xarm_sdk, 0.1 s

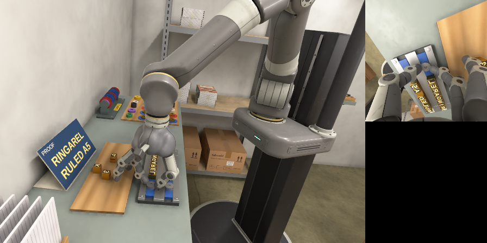R 552 130 42, 0 0 -100, 72 -69 0, 18, tips 0 -22 174, 30 94 176, 0 19 177, -30 94 176. Base. Camera 726 636 463, -40 -83 -39, -91 38 13
arm.set_servo_cartesian([551.9, 129.7, 42.1, 180.0, 0.1, 46.2])
arm.set_gripper_position(100)
arm.move_thumb(0.0, -22.0, 174.1)
arm.move_index(30.3, 94.4, 175.9)
arm.move_middle(0.0, 19.2, 176.9)
arm.move_ring(-30.3, 94.4, 175.8)
base.move(0.0, 0.0, 0.0)

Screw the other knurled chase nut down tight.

arm.set_servo_cartesian([554.3, 132.9, 41.0, 179.7, 0.1, 45.5])
arm.set_gripper_position(108)
arm.move_thumb(0.0, -23.2, 173.7)
arm.move_index(30.3, 94.5, 175.8)
arm.move_middle(0.0, 19.2, 176.6)
arm.move_ring(-30.3, 94.5, 175.7)
base.move(0.2, 0.0, 0.0)
